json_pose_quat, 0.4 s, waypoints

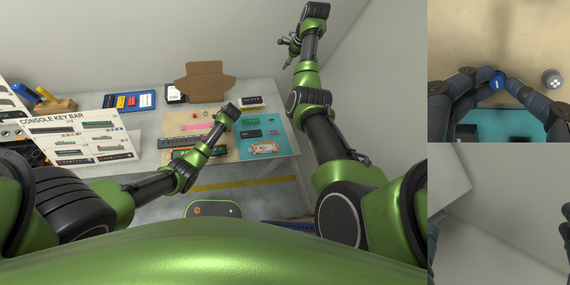R 859 -358 308, 70 -12 -71, 70 -12 71, 126, tips 0 -75 146, 12 74 147, -12 74 147. L 584 -66 17, -4 0 -100, 100 2 -4, 10, tips 0 14 145, 12 -13 146, -12 -12 147. Camera 97 0 835, 43 1 -90, 2 -100 0
{"right": {"position": [0.859, -0.358, 0.308], "rotation": [0.293, 0.707, 0.594, 0.247], "gripper": 0.126, "thumb": [0.000, -0.075, 0.146], "index": [0.012, 0.074, 0.147], "middle": [-0.012, 0.074, 0.147]}, "left": {"position": [0.584, -0.066, 0.017], "rotation": [0.015, -0.699, -0.715, 0.017], "gripper": 0.010, "thumb": [0.000, 0.014, 0.145], "index": [0.012, -0.013, 0.146], "middle": [-0.012, -0.012, 0.147]}}

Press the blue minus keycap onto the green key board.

{"right": {"position": [0.859, -0.358, 0.307]}, "left": {"position": [0.581, -0.064, 0.038], "rotation": [0.016, -0.700, -0.714, 0.018], "gripper": 0.000, "thumb": [0.000, 0.005, 0.142], "index": [0.012, -0.006, 0.144], "middle": [-0.012, -0.006, 0.144]}}
